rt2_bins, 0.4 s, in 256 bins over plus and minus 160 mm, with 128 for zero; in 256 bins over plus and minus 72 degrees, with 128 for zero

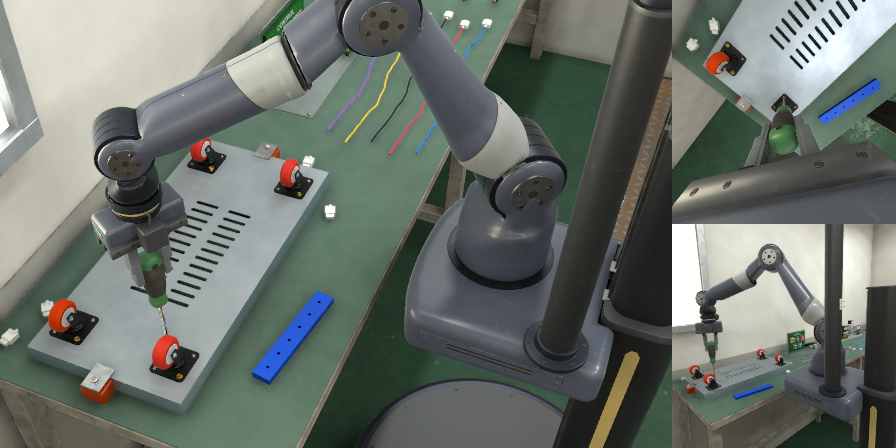R 484 313 178, 0 0 -100, -50 -87 0, 31. Base. Camera -57 944 1049, 27 -66 -70, -92 -39 0

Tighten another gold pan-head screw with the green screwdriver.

0 127 127 128 129 128 42 206 128 128 128
